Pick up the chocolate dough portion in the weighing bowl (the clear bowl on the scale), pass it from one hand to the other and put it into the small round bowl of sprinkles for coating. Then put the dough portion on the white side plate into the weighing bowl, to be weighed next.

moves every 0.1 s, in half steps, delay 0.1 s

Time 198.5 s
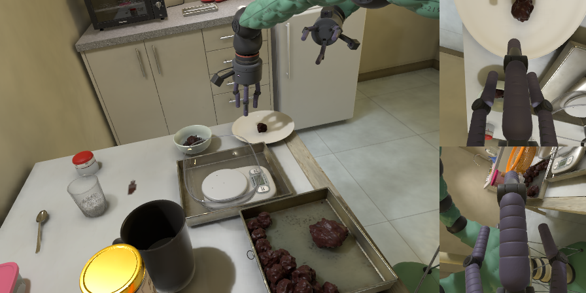C535 R560575467456508410424550542080e641517476 L508611458492600506580510440047e560521385

L554534511492502486500
L529524505
R500496496 L514514500498500497500
L507504500499500498500
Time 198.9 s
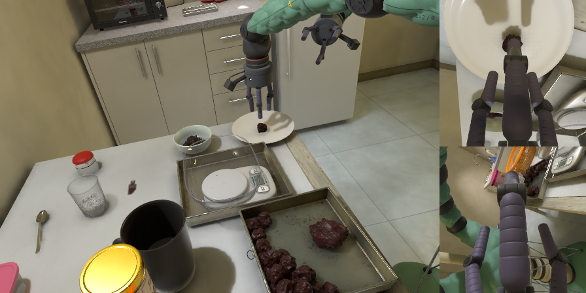C535 R560575467456508410424550542080e641516476 L517617461500600501580501439047e562526391

hold
hold
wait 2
R501498497 L500504496
L500514496
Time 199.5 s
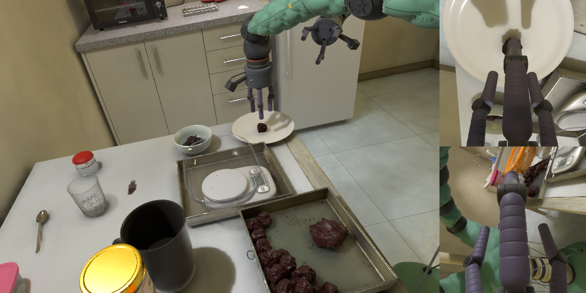C535 R560575466456508410424550542080e641516476 L517617461500600500580500439047e562527391

L500532496
L498546497
L498556497
L498558497
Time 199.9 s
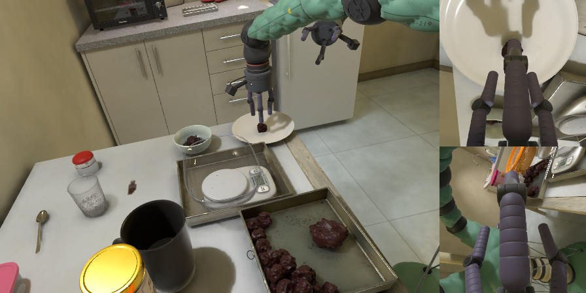C535 R560575467456508410424550542080e641517476 L517622461500600500580500439047e562532392

L498550497
L500538496
L502524496
L502512496
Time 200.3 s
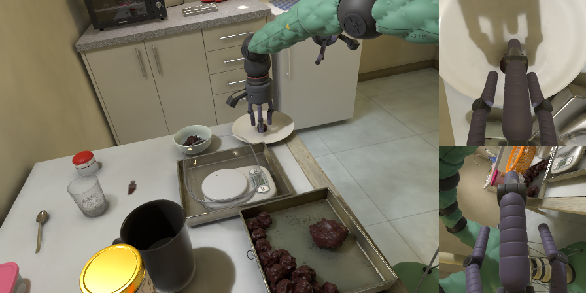C535 R560575467456508410424550542080e641517476 L516631461500600500580500439047e561536393

L501504497
hold
hold
L501496497500500500481
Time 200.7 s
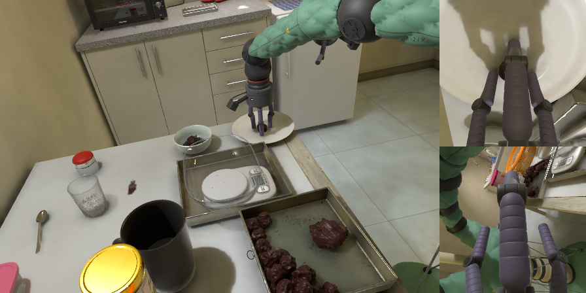C535 R560575467456508410424550542080e641517476 L516632461500600500580500439047e561537393

hold
hold
hold
hold
hold
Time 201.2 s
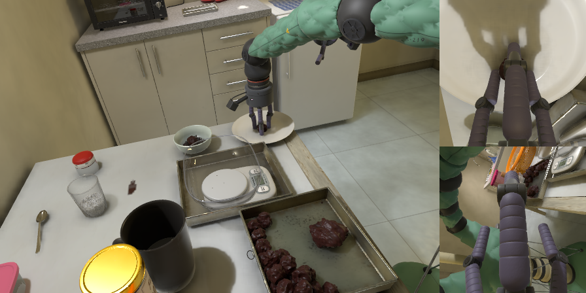C535 R560575467456508410424550542080e641517476 L516632461500600500580500439028e561537393

L501496497500500500497
hold
hold
hold
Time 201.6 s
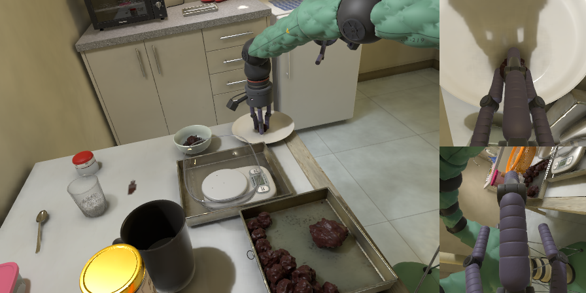C535 R560575467456508410424550542080e641517476 L516632461500600500580500439026e561537393

L502490496
L501480494
L500460488
L496440482
L488418465
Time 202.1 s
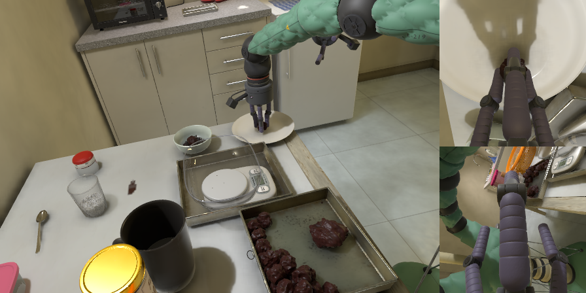C535 R560575467456508410424550541080e641517476 L516629461500600500580500439026e561536392

L479404447
L467400424
L458406406
L449418391
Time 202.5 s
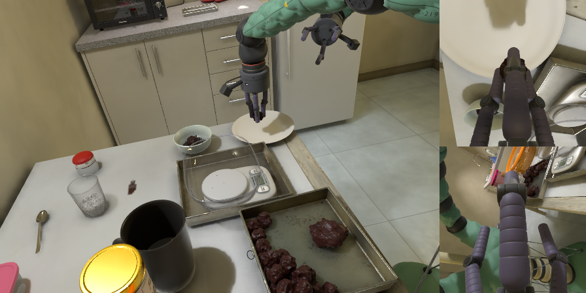C535 R560575467457508410424550541080e641517476 L513615453500600500579500439026e560523386

L445432381
L443448373
R501496497 L441460370500500500500
L439472366
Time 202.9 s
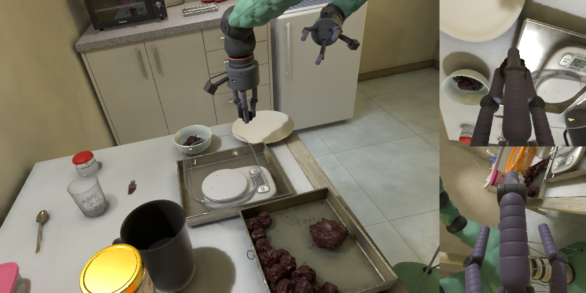C535 R560575467456508410424550541080e641517476 L503604432500600500580500439026e555509369

L439482364
L439494364
L440504368
L446510383
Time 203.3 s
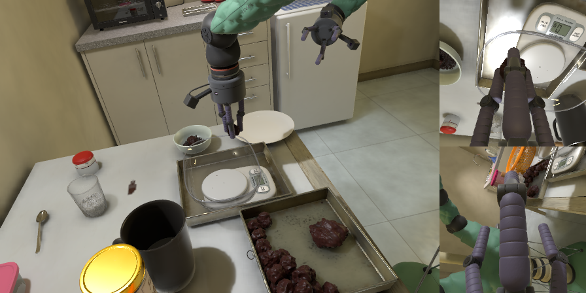C535 R560575466456508410424550542080e641517476 L494602413500600501580501439026e553505359

L455514401
L468512426
L478510450
L489506471
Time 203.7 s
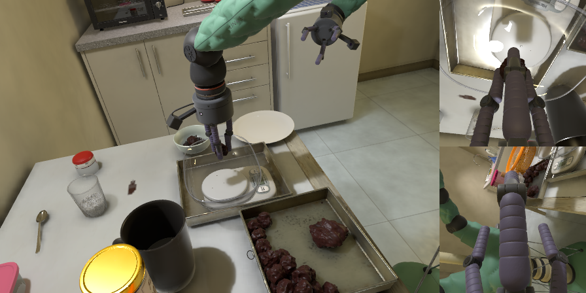C535 R560575466456508410424550542080e641517476 L486605398500600501580500439026e549505350

hold
hold
hold
hold
hold
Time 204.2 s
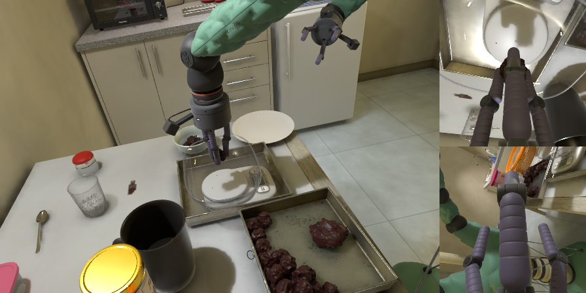C535 R560575466456508410424550542080e641517476 L485606396500600500580500439026e549506348

hold
L503496501
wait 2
L503504501
L503516501
L503534501
L500550500
L500562500
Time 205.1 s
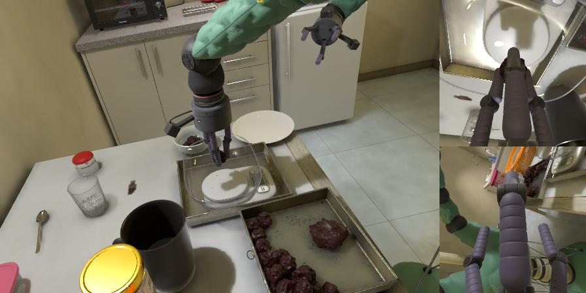C535 R560575466456508410424550542080e641517476 L486608396500600500580500439026e548507349

L500564500
L502558499
L503546501
L503530498
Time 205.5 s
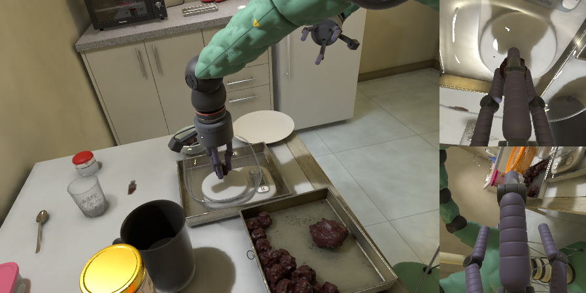C535 R560575466456508410424550542080e641517476 L485618396500600500580500439026e546513350

L502518499500500500511
hold
L502500499
hold
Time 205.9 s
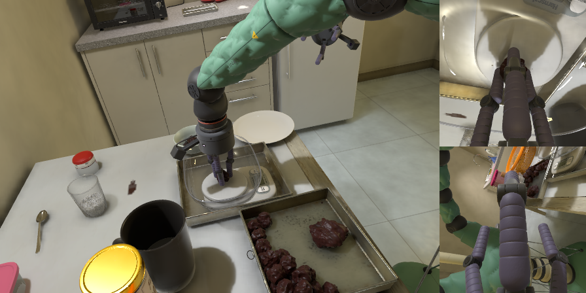C535 R560575466456508410424550542080e641517476 L485623397500600500579500439026e545515351

hold
hold
hold
hold
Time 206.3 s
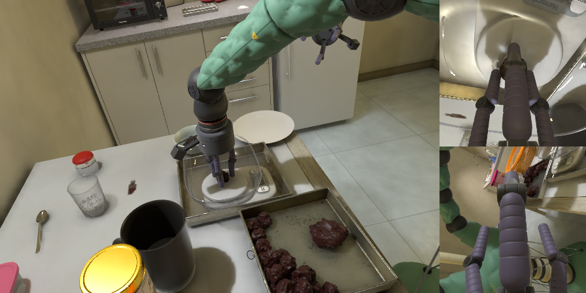C535 R560575466456508410424550542080e641517476 L485623397500600500580500439037e545515351

L501490497
L502480496
L504460495
L507438496
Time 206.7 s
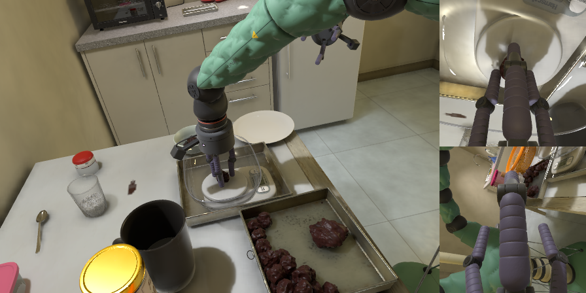C535 R560575466456508410424550542080e641517476 L485622396500600500580500439037e545515351

L514410492
L525392487500500500540
L540378480500500500540
L552374475500500500540
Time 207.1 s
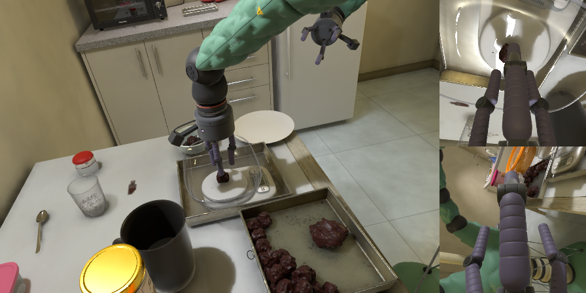C535 R560575466457508410424550541080e641517476 L487610395500600500580500439037e548507348

L564376467500500500540
L571384466500500500530
L567400468
L556420473
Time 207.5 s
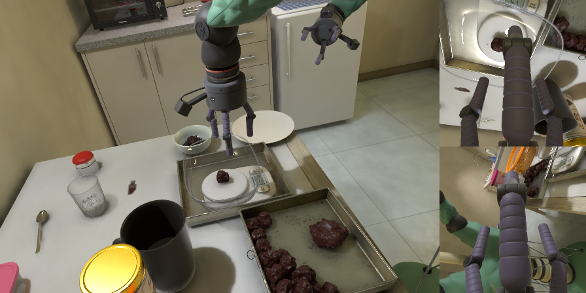C535 R560575466457508410424550541080e641517476 L496591391499600501580501439079e558492341

L540446480
L523466488
L512482493
hold
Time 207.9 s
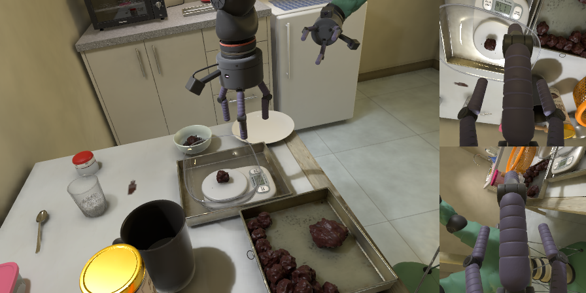C535 R560575466457508410424550542080e641517476 L503581388499600500580501440080e565484336

hold
hold
hold
hold
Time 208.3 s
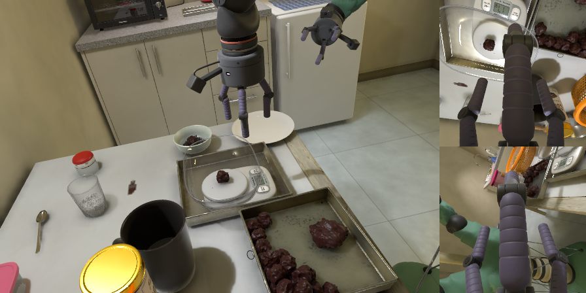C535 R560575466456508410424550542080e641517476 L503580387500600500580500439080e565484335

hold
hold
hold
hold
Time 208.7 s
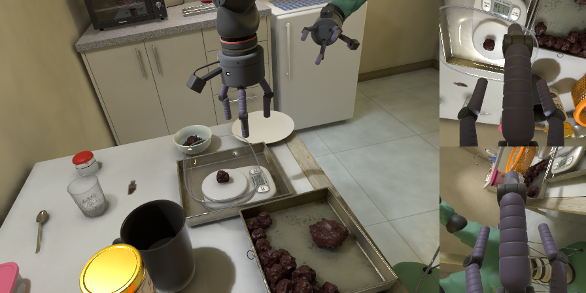C535 R560575466456508410424550542080e641517476 L503580387500600500580500439080e565484335

hold
hold
hold
hold
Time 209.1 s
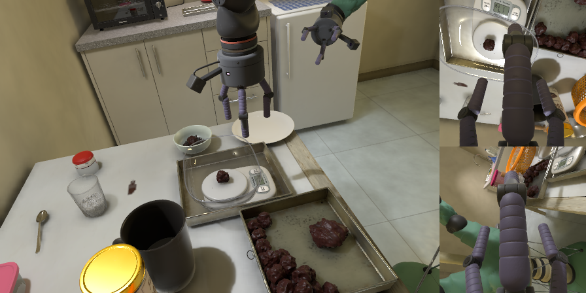C535 R560575466456508410424550542080e641517476 L503580387500600500580500439080e565484335

done
